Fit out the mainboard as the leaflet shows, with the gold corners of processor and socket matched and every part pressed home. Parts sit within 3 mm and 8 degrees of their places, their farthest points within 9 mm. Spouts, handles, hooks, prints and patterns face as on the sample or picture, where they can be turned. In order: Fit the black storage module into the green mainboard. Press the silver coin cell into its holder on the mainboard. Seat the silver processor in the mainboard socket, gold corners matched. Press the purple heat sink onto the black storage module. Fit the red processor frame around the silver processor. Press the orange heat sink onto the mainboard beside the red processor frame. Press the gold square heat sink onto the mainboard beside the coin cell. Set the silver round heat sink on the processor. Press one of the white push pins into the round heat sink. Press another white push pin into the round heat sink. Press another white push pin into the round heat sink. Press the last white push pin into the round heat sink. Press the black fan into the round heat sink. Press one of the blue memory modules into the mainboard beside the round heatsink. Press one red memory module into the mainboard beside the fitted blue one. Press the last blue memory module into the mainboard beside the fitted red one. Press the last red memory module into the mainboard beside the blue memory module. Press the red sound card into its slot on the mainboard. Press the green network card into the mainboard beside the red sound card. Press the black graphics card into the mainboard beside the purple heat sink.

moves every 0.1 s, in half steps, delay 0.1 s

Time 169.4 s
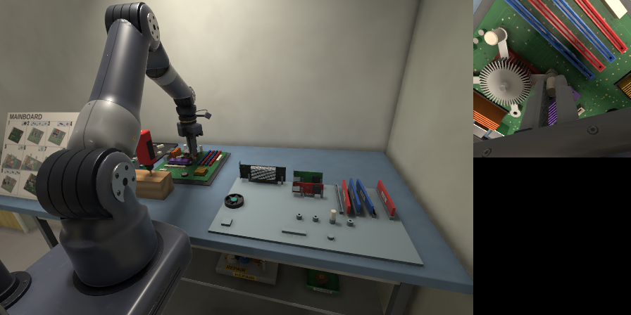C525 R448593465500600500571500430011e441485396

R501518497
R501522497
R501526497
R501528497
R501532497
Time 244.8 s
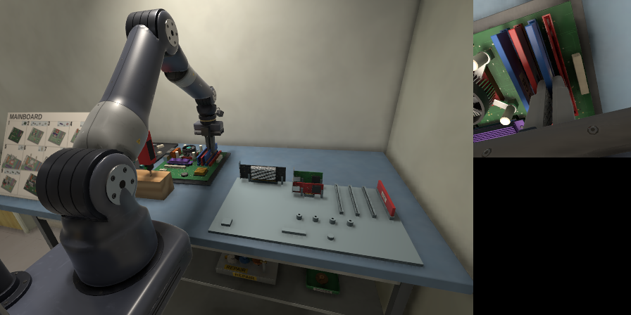C525 R466595467499600501597502475005e450488398

R500514496
R500516496
R500520496
R500528496
R500532496
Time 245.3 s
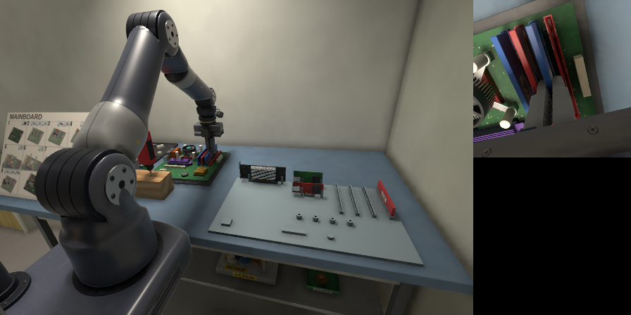C525 R466596467499600502597502475005e450489399

R500538496
R500542496
R500544496
hold
hold
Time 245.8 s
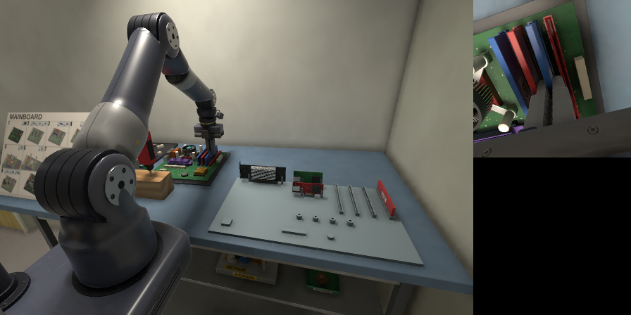C525 R466597467499600502597502475005e451490399

R500520496
R500504496500500500500
R500500496
hold
hold
R501500497500500500510
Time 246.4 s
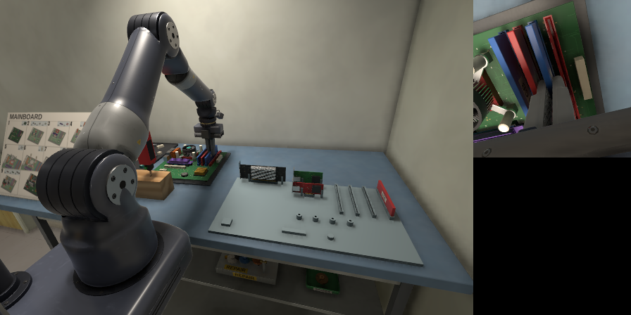C525 R466597467499600502597502475005e450489399

R501500497500500500504
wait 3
R501498497
hold
hold
R501486497
R501474497
